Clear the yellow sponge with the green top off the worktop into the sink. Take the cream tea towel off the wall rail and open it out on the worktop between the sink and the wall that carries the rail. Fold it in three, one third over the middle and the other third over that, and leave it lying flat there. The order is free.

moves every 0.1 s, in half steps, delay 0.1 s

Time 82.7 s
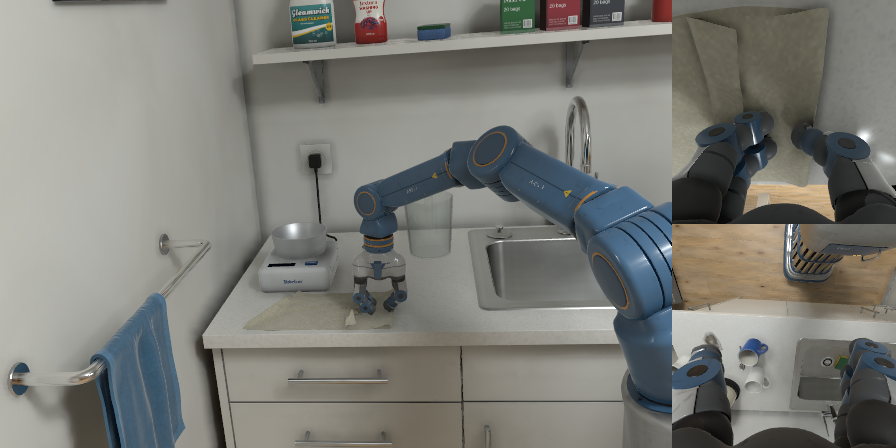C517 R697560513500600500401500514114t500428616i515570617m485570617e704503436 L514647576496600501599504487013t500518614i515482616m485482617e569565524

L569500490t500498499i500503499
L569500490i500502499m500503499
L569498490
L569498490499498501500t500504503i500496502m500496502
L569498490
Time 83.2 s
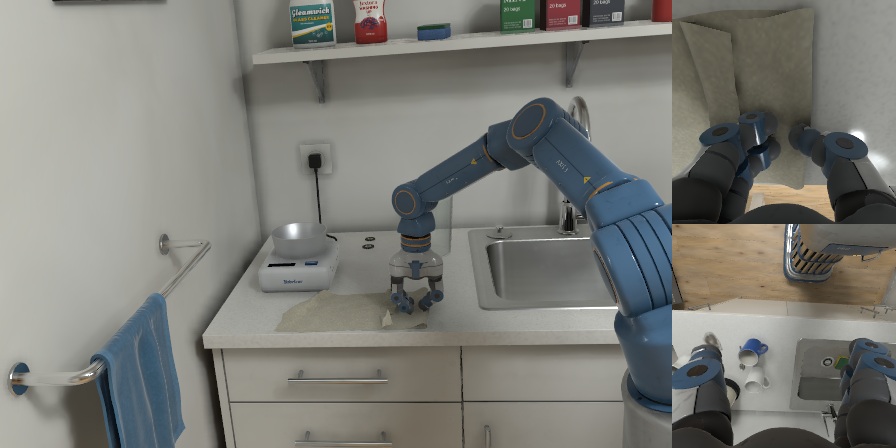C517 R697560513500600500401500514114t500428616i515570617m485570617e704503436 L533647573496600501599504488007t500516613i515486615m485486615e585556524

L568498488500498500500e555480493
L568500488
L565500491t500503501
L561502492
L545502494t500503501
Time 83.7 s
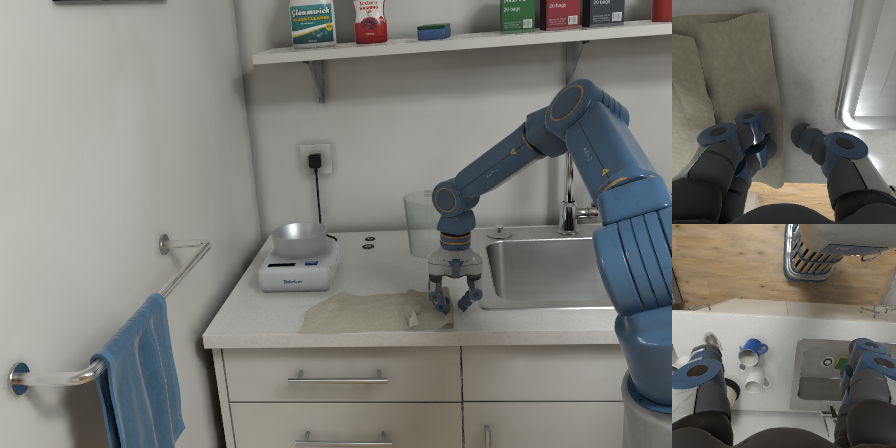C517 R697560513500600500401500514114t500428616i515570617m485570617e704503436 L551647571496600501599504489014t500519615i515482617m485482617e598550521

L530500496t500506501i500497500m500497500
Lt500513501i500492500m500492500
L504502499t500522501i500487500m500486500
L499502499500500497500t500530500i500482500m500482500
L494504500t500535498i500480500m500480500
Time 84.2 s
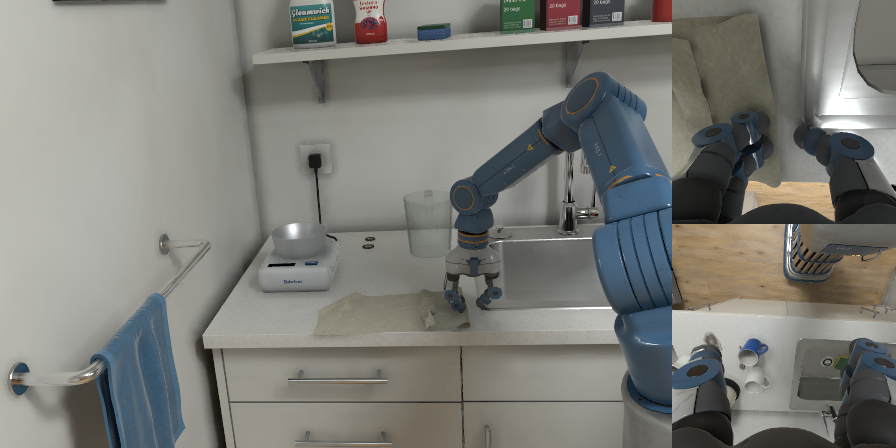C517 R697560513500600500401500514114t500428616i515570617m485570617e704503436 L557646570496600501599504489030t500527615i515474617m485474617e600549520

L492506500t500537495i500479500m500479500
L492506500t500536492i500479500m500479500
L493504501t500533490i500479500m500479500
L493500501500500500500t500512499i500482499m500482499
L492498500t500499504i500488499m500485498
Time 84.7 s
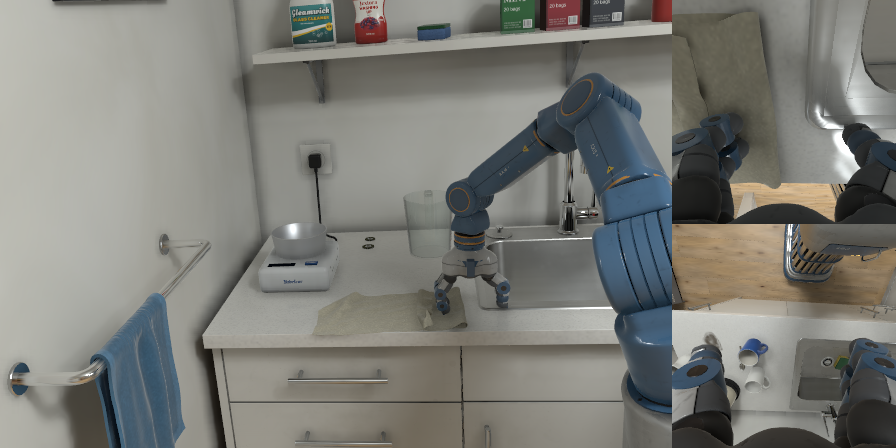C517 R697560513500600500401500514114t500428616i515570617m485570617e704503436 L555647570497600501599503489101t500570611i515447618m485447618e598550521

L492498500t500493505m500492499
L493500501t500491505m500497500
L494500500499500499500
L493500499t500496502
R499500499 L492500500t500497501i500499500
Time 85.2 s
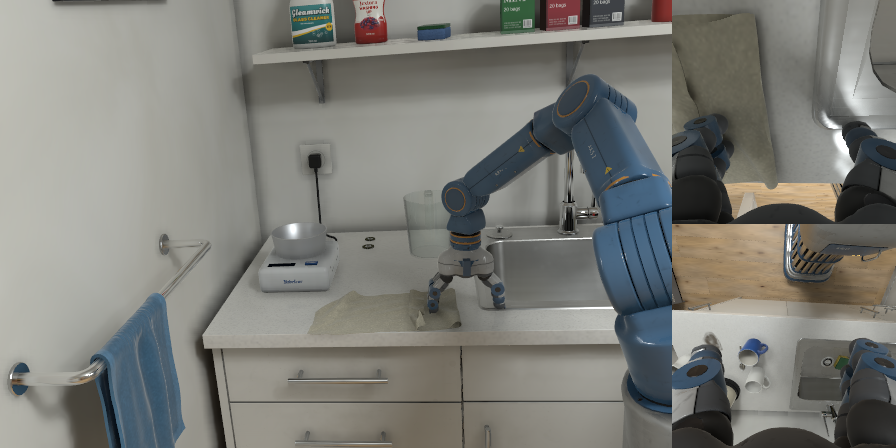C517 R697560513500600500401500514114t500428616i515570617m485570617e704503436 L553647570498600500599502489105t500566615i515438617m485437617e596550521

L493500501t500497501
L494500500
L493502499t500497501
L492502500
L492500500501500499500
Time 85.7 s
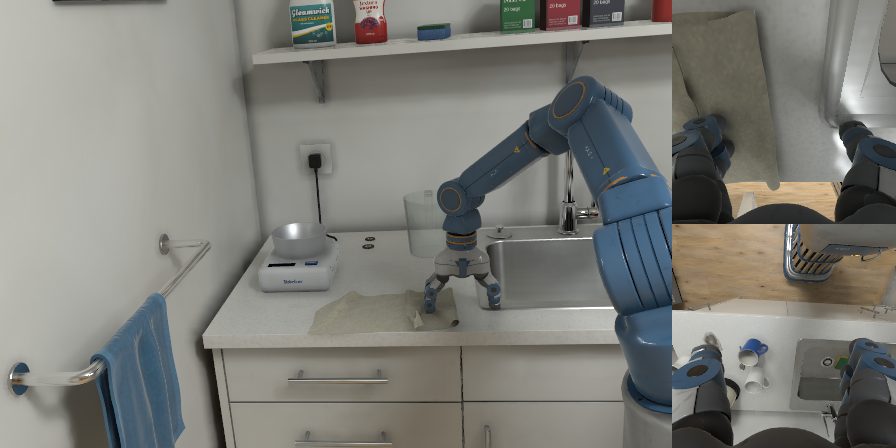C517 R697560513500600500401500514114t500428616i515570617m485570617e704503435 L551647570498600500599502489104t500564616i515437617m485437618e595550522

L492502500
L494502500
L494500500
L493500501
L493500501
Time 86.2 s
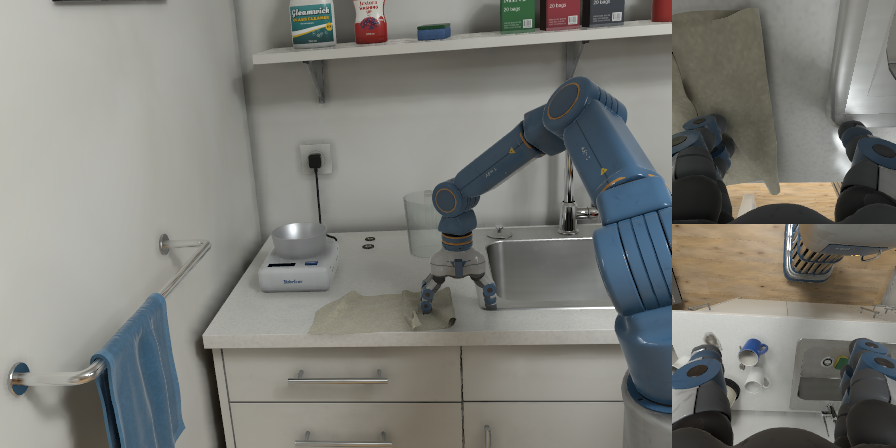C517 R697560513500600500401500514114t500428616i515570617m485570617e704503435 L550647571499600501599501489104t500564616i515437617m485437618e593551522

L492500500
L492500500
L494500500
L494500500t500499500
L492500500
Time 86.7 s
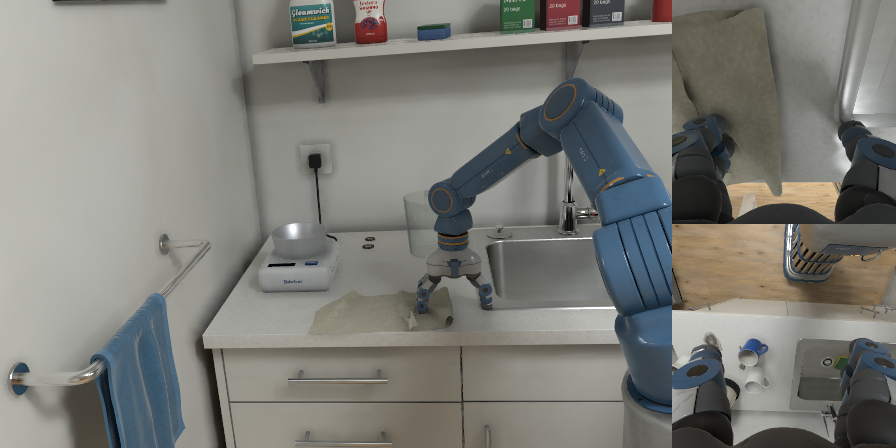C517 R697560513500600500401500514114t500428616i515570617m485570617e704503435 L548647571499600501599501489103t500563616i515437617m485437618e592551522

L492500500
L494500500
L494500500
Lt500500501
hold
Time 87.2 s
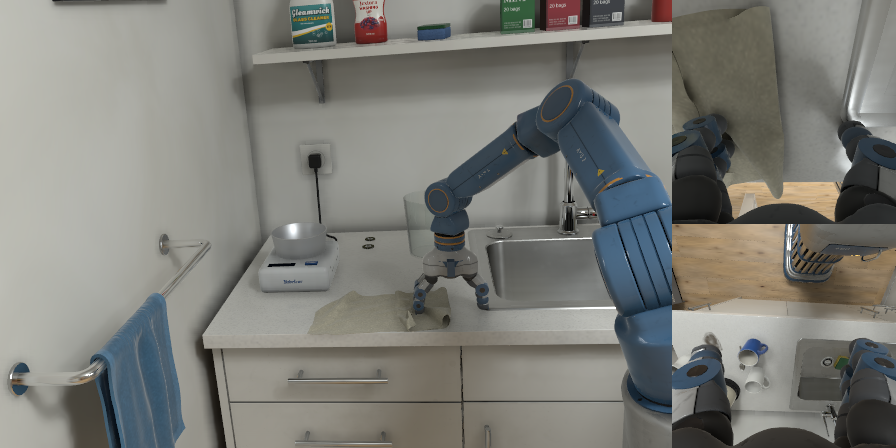C517 R697560513500600500401500514114t500428616i515570617m485570617e704503435 L546647571499600500599501489103t500563616i515437617m485437618e591551522

L500494500
L500486500
Lt500500499
hold
Lt500501499
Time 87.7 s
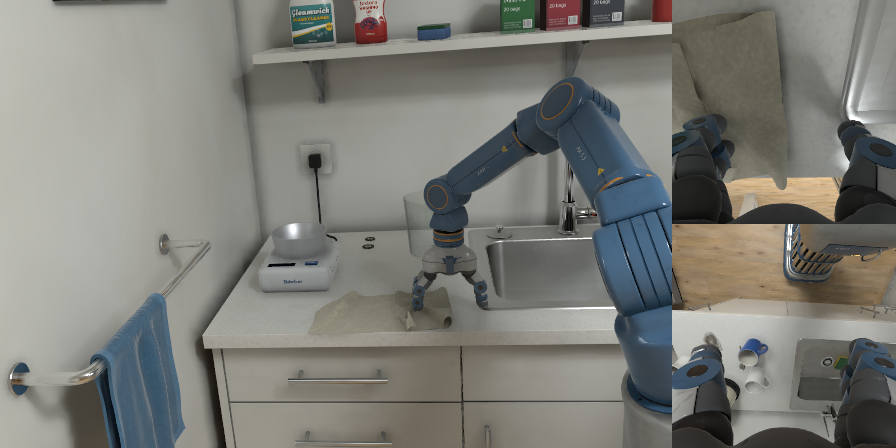C517 R697560513500600500401500514114t500428616i515570617m485570617e704503435 L546645571499600501599501489103t500563617i515437617m485437618e591550522

hold
L500496500
L493478501e503496500
L484460504t500497500i500503500m500502500
L465452510t500491500i500509500m500508500
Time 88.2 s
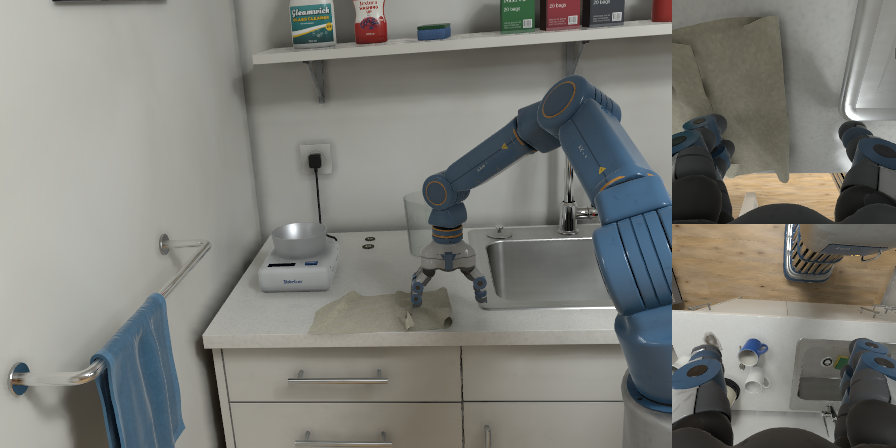C517 R697560513500600500401500514114t500428616i515570617m485570617e704503436 L544641572499600501599501489103t500564616i515438617m485437618e591549522

L444450517499500499500t500488500i500512500m500511500
L427450523499502499500t500488500i500512500m500511500
L418452526t500488500i500512500m500511500
L421454526501502499500t500488500i500512500m500511500
L429458523501502499500t500495500i500505500m500511500
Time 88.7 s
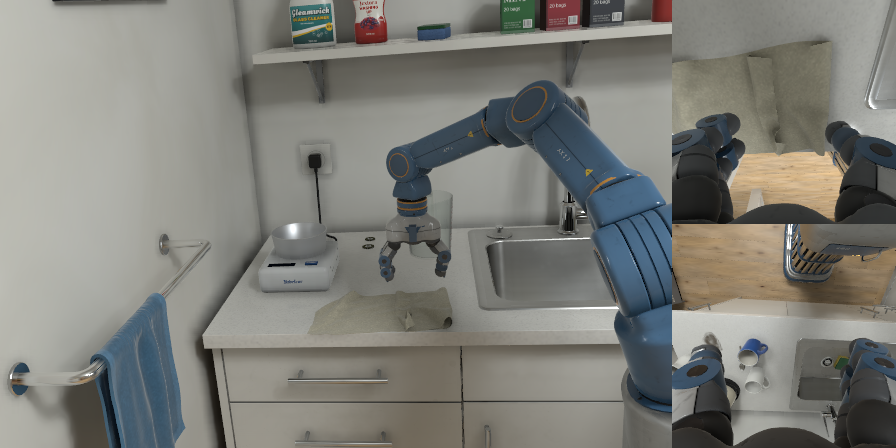C517 R697560513500600500401500514114t500428616i515570617m485570617e704503435 L525627578500600500599500488073t500548616i515453617m485451618e575552522

L446468517t500495500i500505500m500504500
L465480510t500497500i500504500m500505500
L484490504500502500500i500502500m500501500
Lt500495499i500504499m500503499
Lt500499500i500501500m500501500
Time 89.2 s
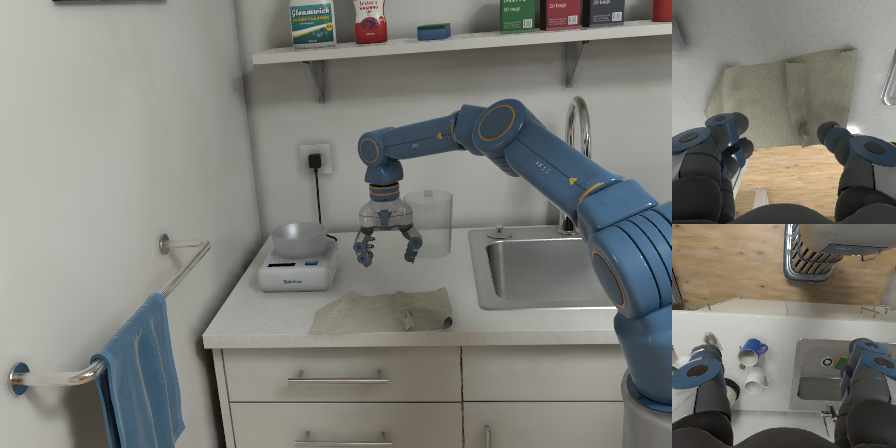C517 R697560513500600500401500514114t500428616i515570617m485570617e704503435 L517622580500600500599500487060t500542616i515459617m485458617e566557521

Lt500497500i500503500m500503500
Lt500498500
L504504499500498500500t500492500i500508500m500508500
L511508494t500488500i500512500m500512500
L520518489500498503500t500488500i500512500m500512500
L528524486500496506500t500488500i500512500m500512500e548484505
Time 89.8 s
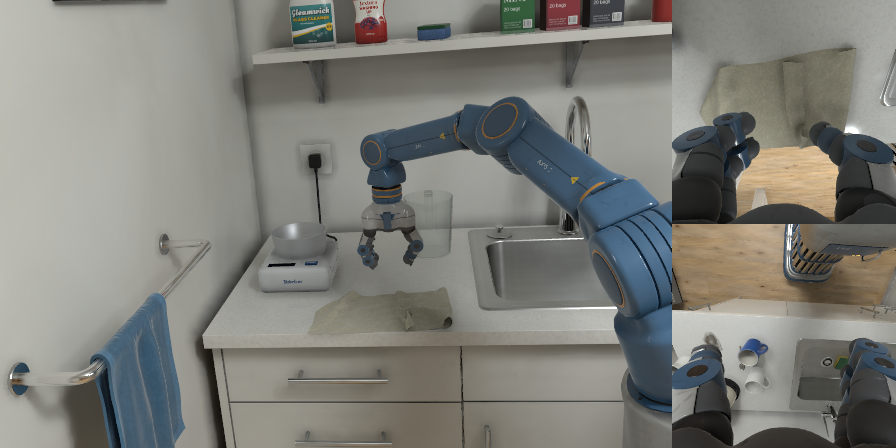C517 R697560513500600500401500514114t500428616i515570617m485570617e704503436 L519625579499600500599501488041t500532616i515468617m485468618e569555521

L534530483500496506500t500497500i500504500m500505500e555486504
L535532481500496506500t500497499i500502499m500503499
L534532480500494506500t500498500i500502500m500503500
L535532479500494506500t500496500i500505500m500506500
L537532480500496506500i500504500m500505500
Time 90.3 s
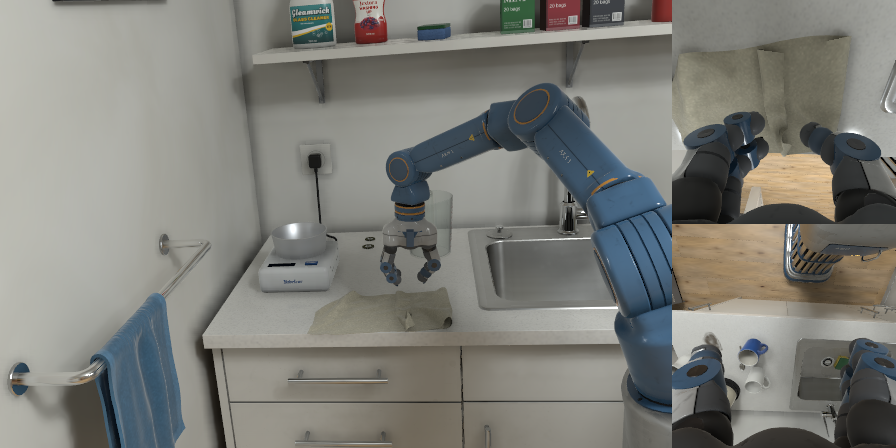C517 R697560513500600500401500514114t500428616i515570617m485570617e704503436 L529634574494600500600506493029t500526616i515474617m485474618e582551522

L535532481500496506500t500499500m500502500
L528532486501496504500t500497499m500502499
L520534489500496503500t500499500i500502500m500501500
L511534494t500498500i500501500m500502500
L504532499t500497499i500502499m500503499
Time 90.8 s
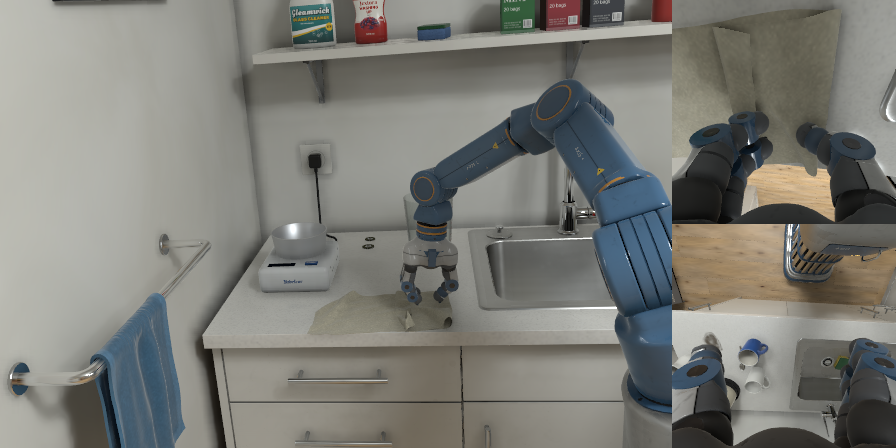C517 R697560513500600500401500514114t500428616i515570617m485570617e704503436 L536643571490600500599510496022t500523616i515477617m485478617e589552523

L500524500t500500501i500501500m500501500
L500514500t500501500
hold
L500502497
hold
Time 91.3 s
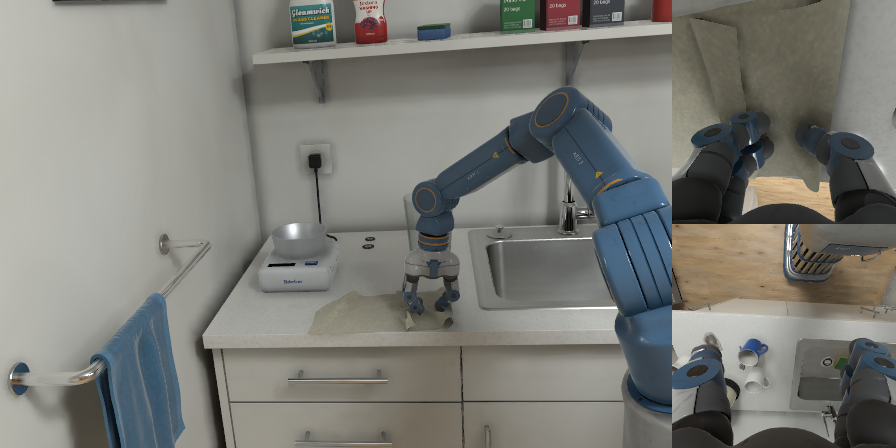C517 R697560513500600500401500514114t500428616i515570617m485570617e704503435 L536646571490600500599510496021t500522615i515478617m485479617e589554524

hold
Lt500502501
hold
L500504500501500496500
L500504500501500493500t500506501i500497500m500496500
L497504500500500494500t500513501i500491500m500491500
L497504500t500521501i500486500m500485500
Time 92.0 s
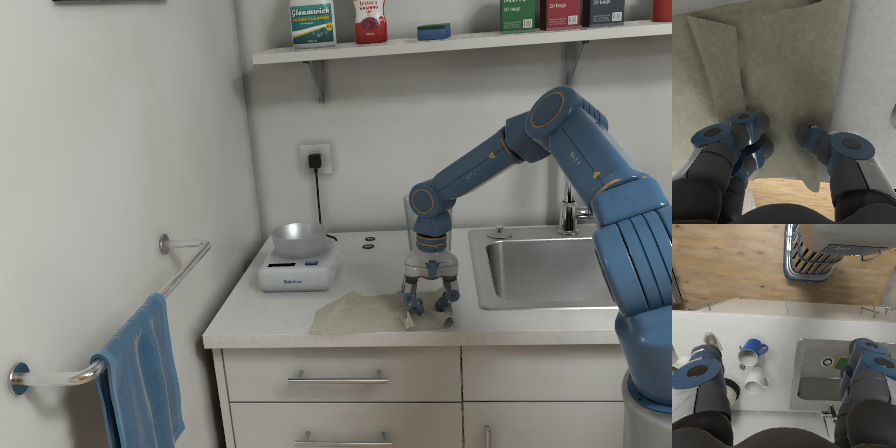C517 R697560513500600500401500514114t500428616i515570617m485570617e704503436 L535647571494600501600506496025t500524615i515476617m485477617e587554523

L496504499t500528499i500482500m500482500
L494504500t500533497i500480500m500480500
L494506500t500535494i500479500m500479500
L494506500t500535491i500478500m500479500
L494502500500500500500t500531490i500480500m500479500
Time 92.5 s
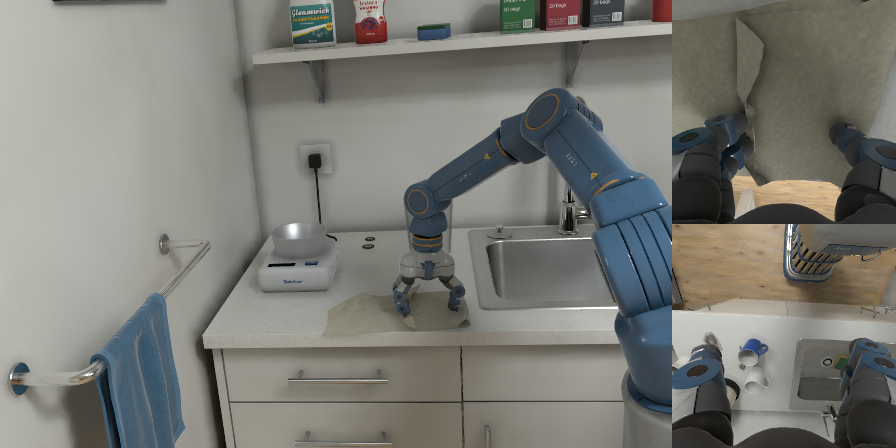C517 R697560513500600500401500514114t500428616i515570617m485570617e704503435 L534647571494600500600506496090t500564612i515451618m485451618e585555524

L494498500t500513497m500486499
L493498499t500497504
L493498499t500489506
L494498500t500488506
L494500500
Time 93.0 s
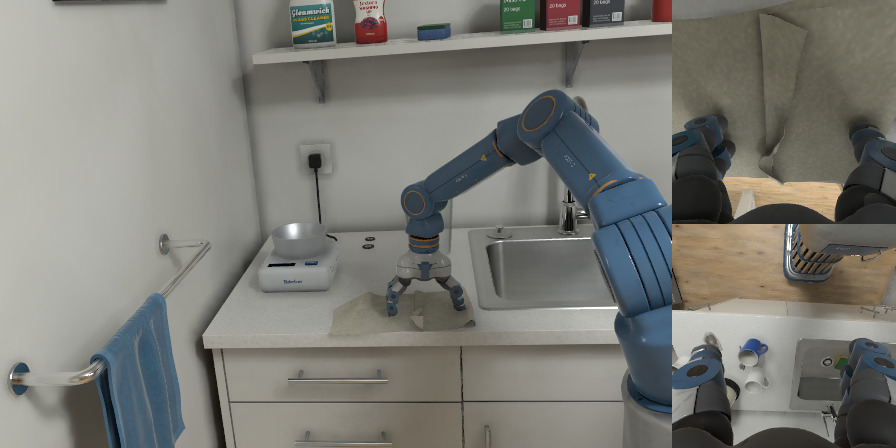C517 R697560513500600500401500514114t500428616i515570617m485570617e704503435 L532647571495600501600505496108t500569614i515438618m485438617e584555524

L492500500t500494502
L492500500499500499500t500495502
L492502500t500495502
L494502500
L493502499
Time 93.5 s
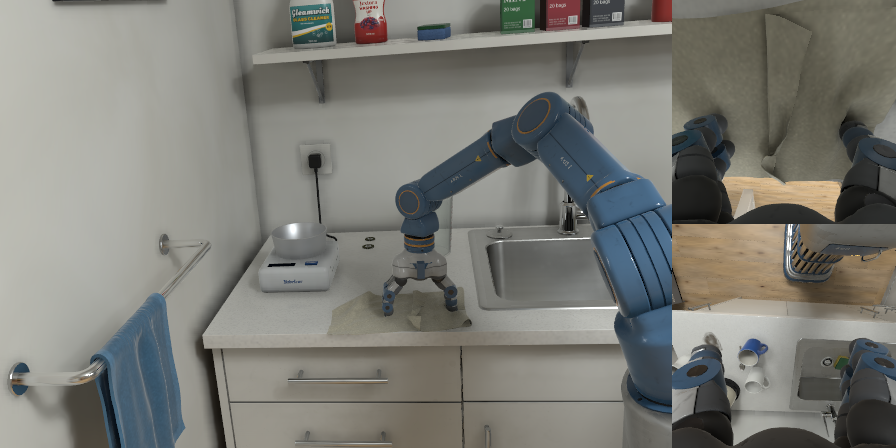C517 R697560513500600500401500514114t500428616i515570617m485570617e704503435 L530647571496600500600504496104t500564616i515438618m485438617e582556524

L493502499
L492502500
L492502500
L493502499500500500500
L493502499t500498500
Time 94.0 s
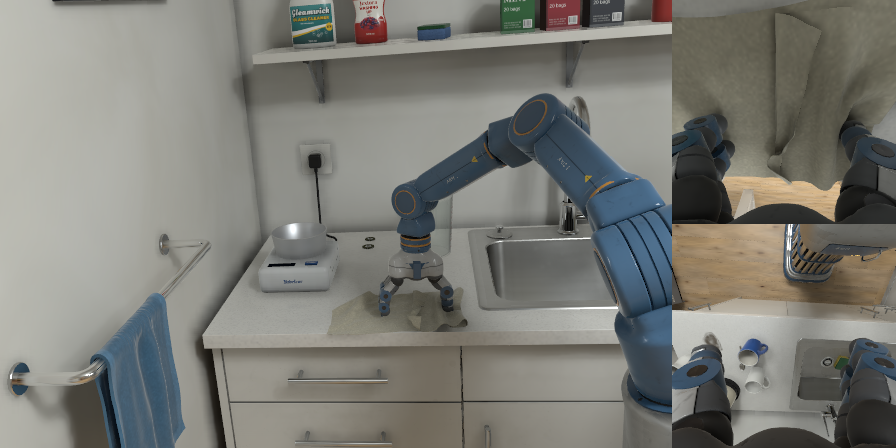C517 R697560513500600500401500514114t500428616i515570617m485570617e704503435 L529647571496600500600504496103t500563616i515438618m485438617e580556524

L494502500
L494502500t500499500
L492502500500500500500
L492502500
L492502500t500501500
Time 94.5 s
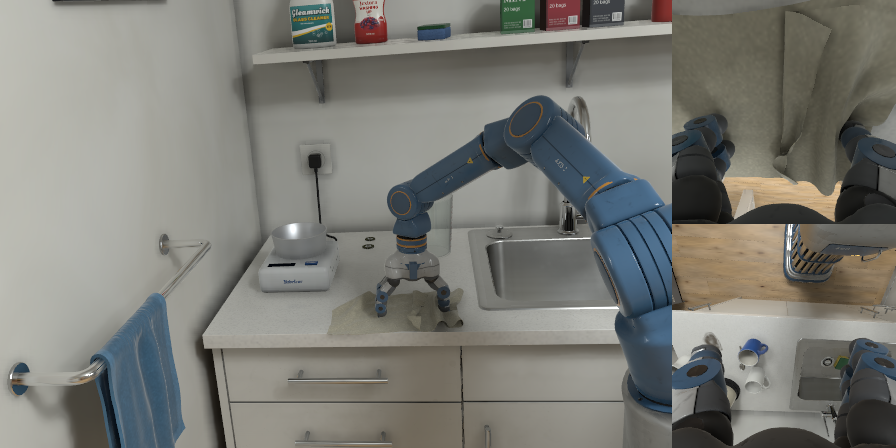C517 R697560513500600500401500514114t500428616i515570617m485570617e704503435 L527647571497600500600503496102t500563616i515438618m485438617e578557524

L494500500
L494502500500500500500
L494502500
hold
hold
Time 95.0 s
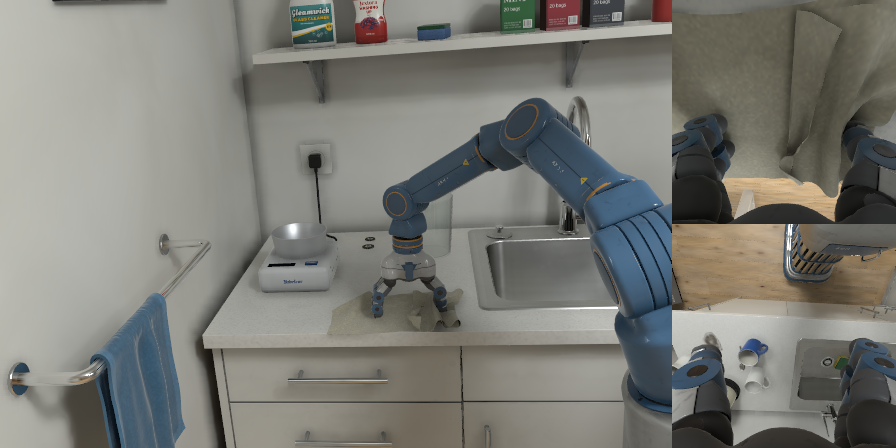C517 R697560513500600500401500514114t500428616i515570617m485570617e704503435 L525647571497600500600503496104t500565616i515438618m485438617e577558524

hold
L500494500
L500484500t500498500e506494500
L501470501500502500500t500499500e508488497
L503456506t500497500i500502500m500503500e506480494
L507442513501504499500t500493500i500508500m500509500e504476493
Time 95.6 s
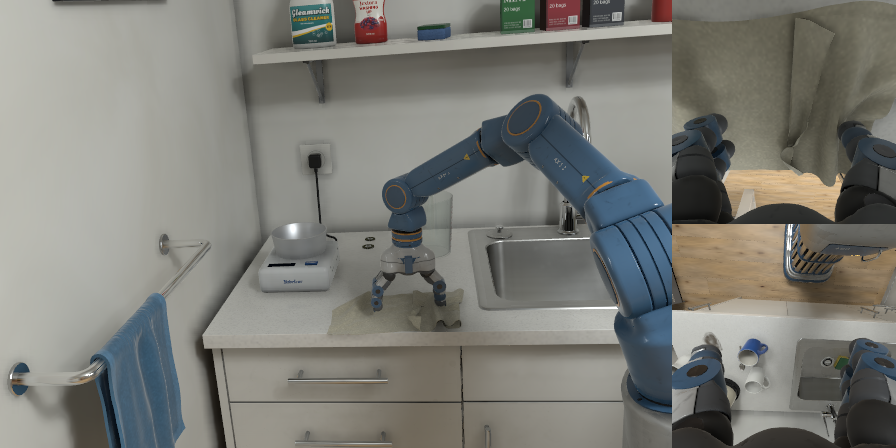C517 R697560513500600500401500514114t500428616i515570617m485570617e704503436 L526641572497600500600503495102t500563616i515438618m485438617e578555523

L510432521500506497500t500488500i500511500m500513500
L513430527500508497500t500488500i500511500m500513500
L514434528500510497500t500489500i500511500m500513500
L513450521500508497500t500489500i500511500m500512500
L507468513499504499500t500495500i500511500m500505500
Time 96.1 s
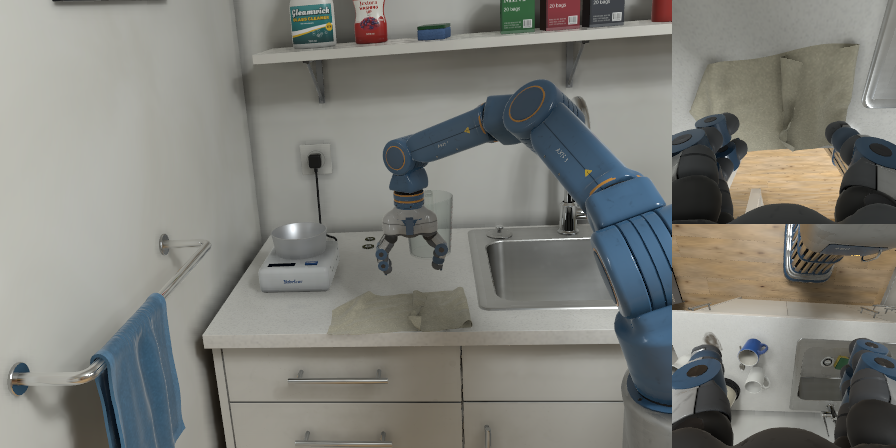C517 R697560513500600500401500514114t500428616i515570617m485570617e704503435 L529624578500600500599500488073t500549616i515452618m485454617e577550521

L503484506t500495500i500504500m500505500
Lt500496500i500505500
Lt500497500i500501500
Li500502500
Lt500498500m500502500
L504506499t500498500i500502500m500502500
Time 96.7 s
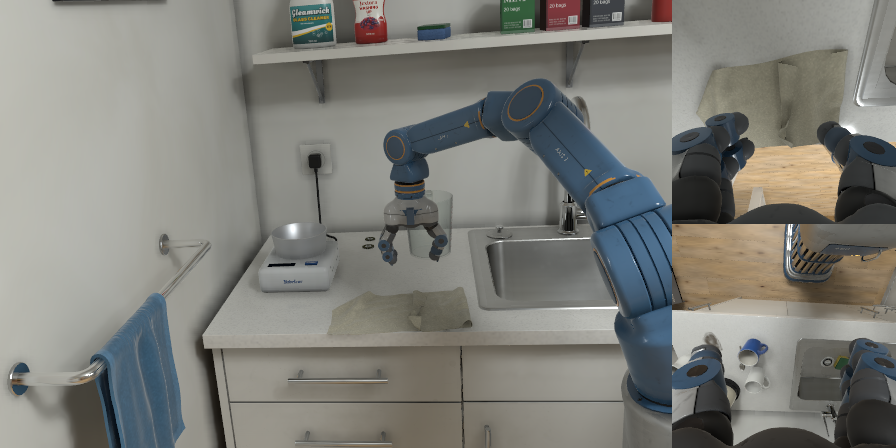C517 R697560513500600500401500514114t500428616i515570617m485570617e704503435 L529622579500600500599500487062t500543616i515458618m485459617e577550521

L511516494t500492500i500508500m500507500
L521528490501498501500t500488500i500512500m500512500
L528536488501498504500t500488500i500513500m500512500
L532540487501498504500t500487500i500513500m500512500
L532542487500496503500t500497499i500503499m500502500
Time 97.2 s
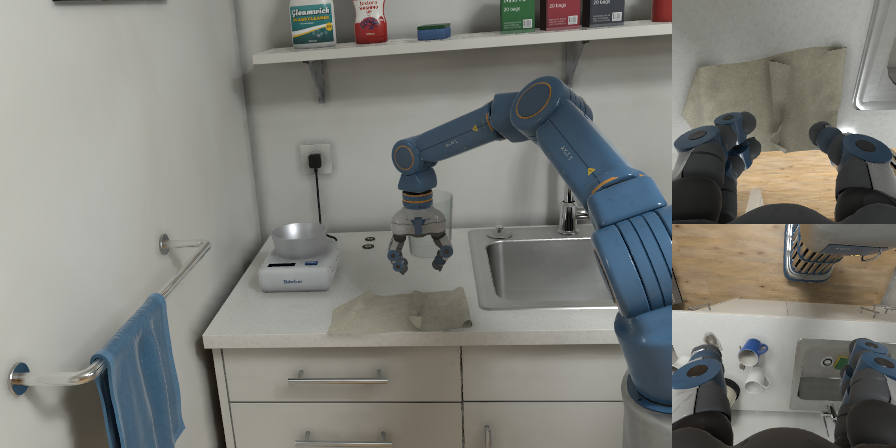C517 R697560513500600500401500514114t500428616i515570617m485570617e704503436 L534629577498600500599502489041t500532616i515468618m485469617e584549521

L531544486500496503500t500495498i500504498m500504499e535508504
L531544486t500497500i500504500m500504500
L525540488500498503500t500497500i500503500m500502500
L518538493t500496499i500504499m500503499
L508536494501498501500t500501500i500501500m500501500
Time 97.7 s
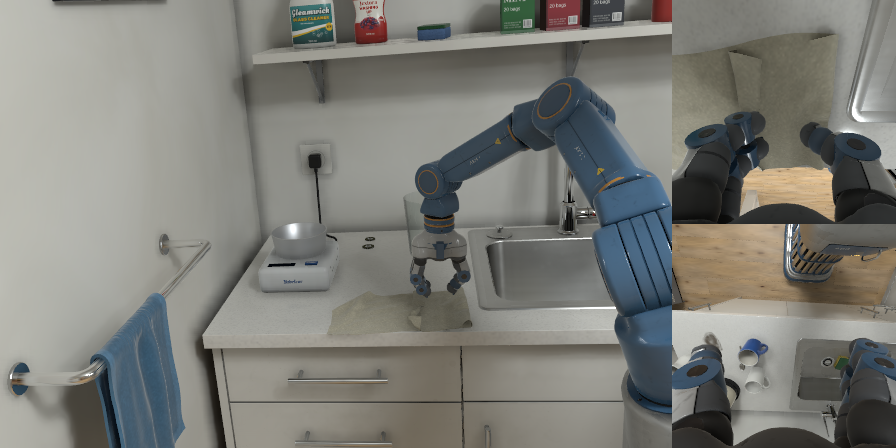C517 R697560513500600500401500514114t500428616i515570617m485570617e704503435 L542641574496600500600504491029t500526616i515474617m485474617e591551522

L501532499t500498499i500502499m500502499
L500524500t500500501i500501501m500501501
L500514500t500501500i500499500m500499500
L496506499
L492506500t500504501i500497500m500498500
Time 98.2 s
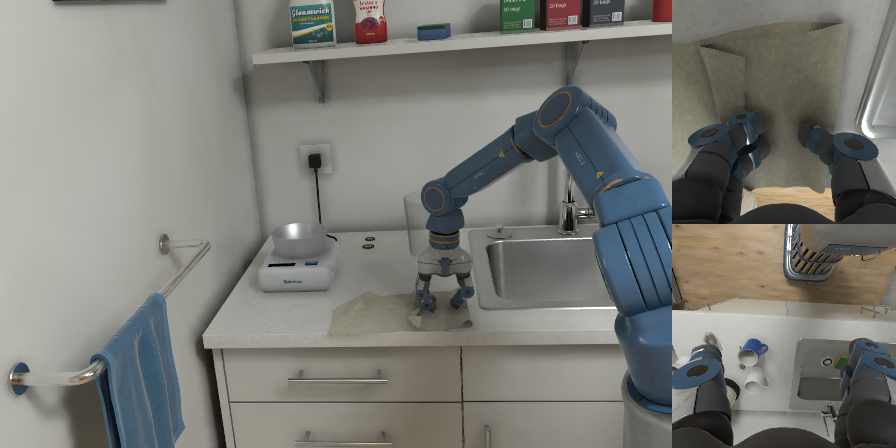C517 R697560513500600500401500514114t500428616i515570617m485570617e704503435 L543647574496600501600504492026t500524615i515476617m485475617e590554523

L489504500t500508501i500493500m500494500
L489504500t500505501i500496500m500497500
L489506500t500511501i500492500m500492500
L489506500t500507501i500497500m500497500
L489506500t500513500i500493500m500492500
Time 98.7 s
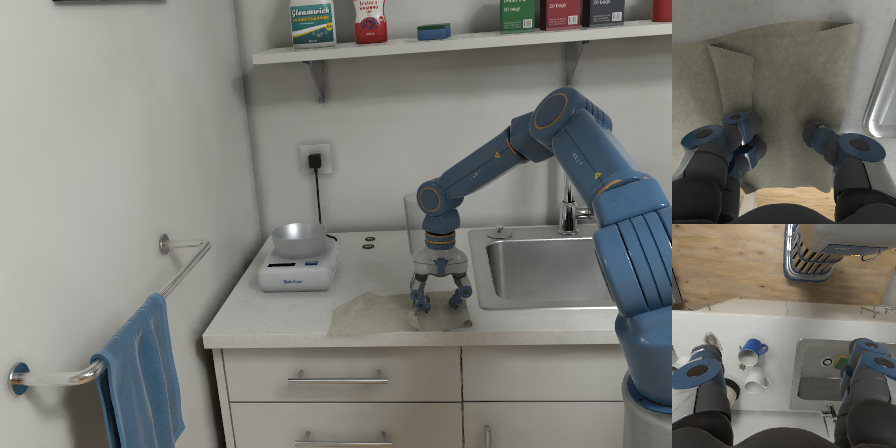C517 R697560512500600500401500514114t500428616i515570617m485570617e704503435 L541647574496600501600504492039t500531615i515470617m485470617e588555524

L489506500t500509501i500497500m500497500
L489506500500500500500t500514500i500492500m500492500
L492506500t500510501i500496500m500496500
L492506500t500514500i500491500m500492500
L492506500t500517499i500489500m500489500
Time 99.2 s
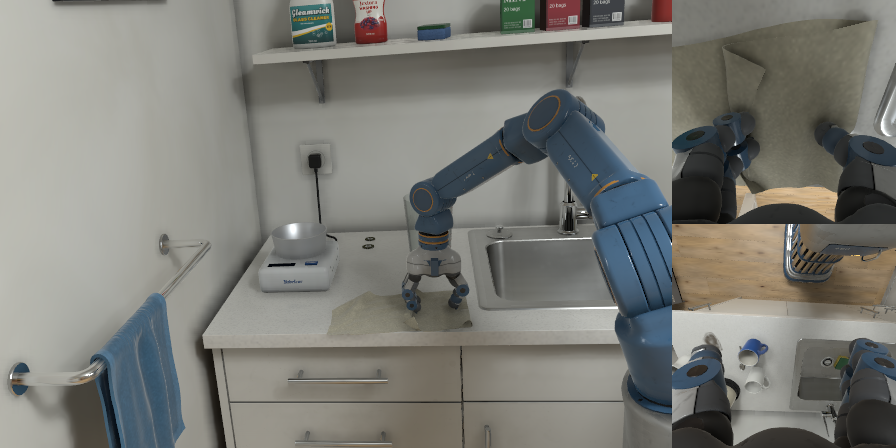C517 R697560513500600500401500514114t500428616i515570617m485570617e704503435 L538647574497600501600503492058t500543615i515463617m485463617e585555524

L497506500499500501500t500516499
hold
hold
L500502500500500500500t500502500i500501500m500501500
Lt500494501i500503500m500504500
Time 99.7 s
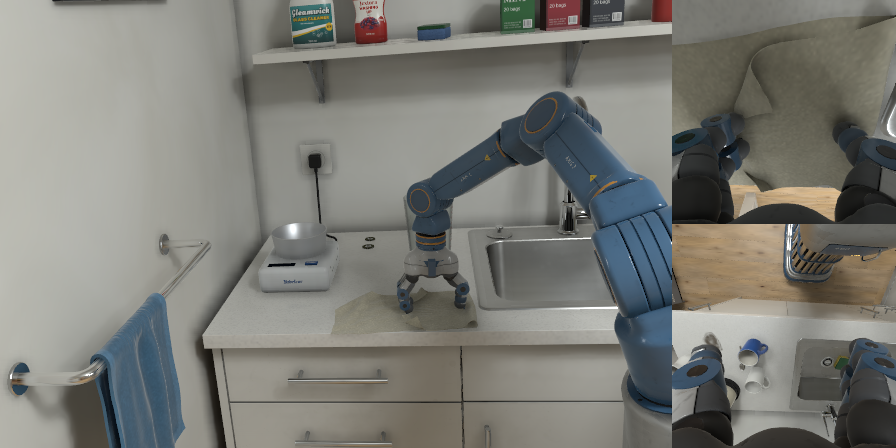C517 R697560513500600500401500514114t500428616i515570617m485570617e704503435 L537647574497600501600503492082t500559615i515454617m485453617e585556524

Lt500489502i500506500m500506500
Lt500488502i500506500m500506500
Lt500490501
Lm500504500
Lt500494500i500503500
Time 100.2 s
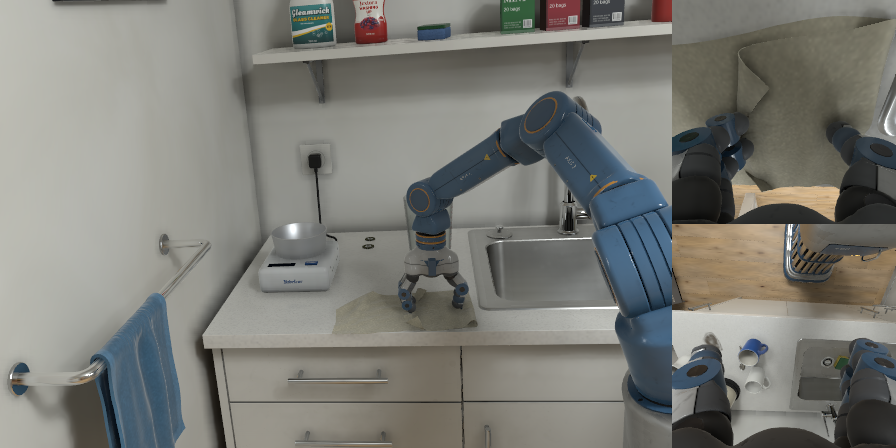C517 R697560513500600500401500514114t500428616i515570617m485570617e704503435 L537647574498600501600502492068t500550616i515460617m485459617e585556524

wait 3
Lt500498500m500501500
hold
L496504499500500503500t500499500i500498500m500498500
L492504500i500496500m500497500
L489504500t500504500i500489500m500490500
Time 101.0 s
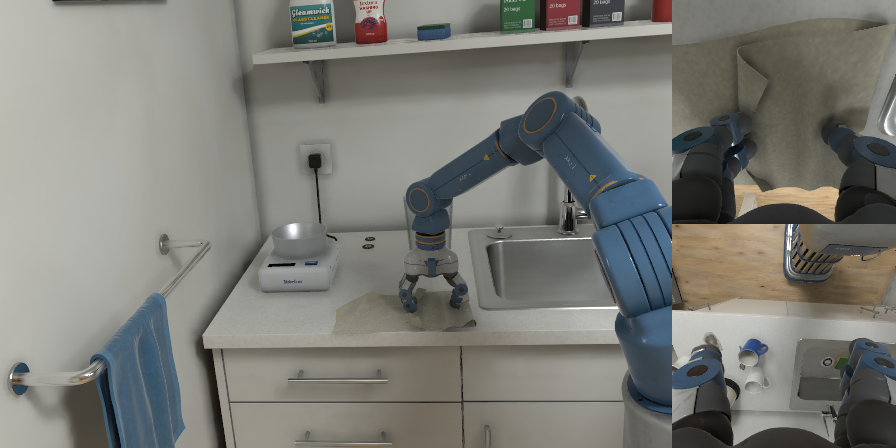C517 R697560513500600500401500514114t500428616i515570617m485570617e704503435 L537647574498600501600502492064t500547616i515461617m485461617e584556524

L489504500t500499500i500494500m500495500
L489504500t500504500i500491500m500491500
L489504500t500501500i500496500m500497500
L489504500t500507500i500492500m500492500
L489504500500500500500t500502501i500497500m500497500
